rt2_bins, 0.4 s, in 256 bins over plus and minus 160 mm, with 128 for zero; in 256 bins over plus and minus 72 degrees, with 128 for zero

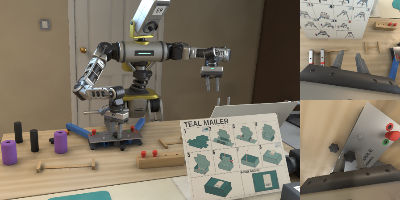R 496 -246 60, 0 0 -100, -76 -65 0, 30. L 457 275 253, 57 -15 -81, -26 -97 -1, 36. Base. Camera 1925 -550 670, -91 30 -28, 30 95 4

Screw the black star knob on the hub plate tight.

0 128 128 128 128 128 38 196 128 128 128 128 128 128 171 128 128 128
